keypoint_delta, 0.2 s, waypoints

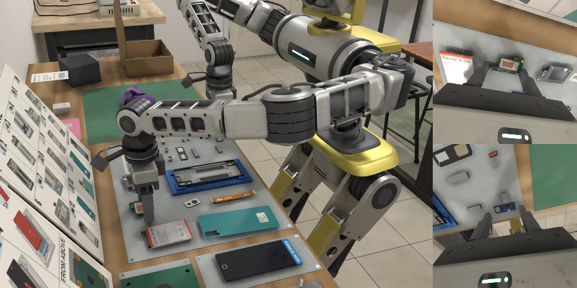R 8 562 1074, 0 100 0, -25 0 97, 59. L -148 577 743, 0 100 0, -31 0 95, 66. Base. Camera 596, 0 50 87, 100 0 0

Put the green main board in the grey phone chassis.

L500498500501499496499500505 B500500500
